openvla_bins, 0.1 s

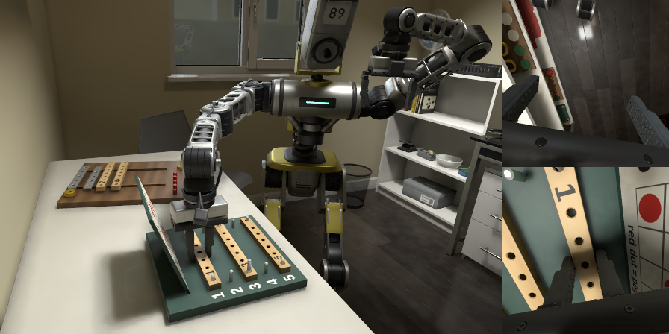R -111 185 782, -4 94 35, -92 10 -38, 27. L 362 -170 969, -4 94 35, 100 5 -2, 110. Base. Camera 486, 4 -94 -35

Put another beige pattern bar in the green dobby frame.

128 118 125 128 128 128 62 128 128 128 128 128 128 255 128 128 128
